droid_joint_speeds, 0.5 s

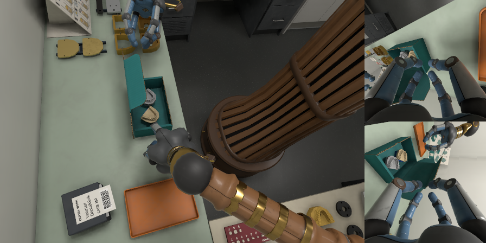R joints 70 50 -87 103 103 -51 -11, 711 -135 1074, 33 87 -36, 75 -1 66, 30, tips 0 -25 179, 25 0 178, 0 25 179, -24 0 179. L joints 60 72 -100 100 93 -58 -30, 685 190 972, 10 -54 -83, -40 75 -53, 30, tips 0 25 179, 24 0 178, 0 -25 179, -25 0 179. Torso joints 439. Base. Camera 744 397 1624, -19 -37 -91, -97 20 12

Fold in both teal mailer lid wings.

[-0.07, -0.02, 0.19, -0.28, 0.17, -0.42, -1.41, 0.85, 0.000, 0.000, 0.000, 0.000, 0.000, 0.000, 0.000, 0.000, 0.000, 0.000, 0.000, 0.000, 0.14, -0.21, 0.27, -0.19, 0.30, -0.10, -1.56, 0.85, 0.000, 0.000, 0.000, 0.000, 0.000, 0.000, 0.000, 0.000, 0.000, 0.000, 0.000, 0.000, 0.000, 0.000, 0.000, 0.000]
